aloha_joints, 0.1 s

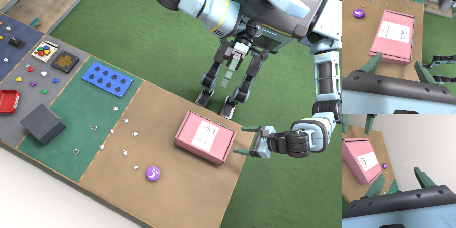R joints 153 14 -102 130 42 -102 -154, 497 -21 281, 97 0 -24, 24 0 97, 80. L joints 94 31 -42 81 -86 86 -52, 611 130 119, 4 -70 -71, -100 0 -5, 90. Torso joints 334. Base. Camera 994 -30 1003, -37 -13 -92, -44 89 5
[1.649, 0.542, -0.732, 1.406, -1.505, 1.508, -0.904, 0.82, 2.672, 0.249, -1.773, 2.270, 0.737, -1.774, -2.693, 0.73, 0.334, 0.000, 0.000, 0.000]

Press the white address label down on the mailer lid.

[1.601, 0.643, -0.692, 1.448, -1.451, 1.537, -0.956, 0.82, 2.671, 0.249, -1.773, 2.270, 0.738, -1.775, -2.693, 0.73, 0.334, 0.000, 0.000, 0.000]
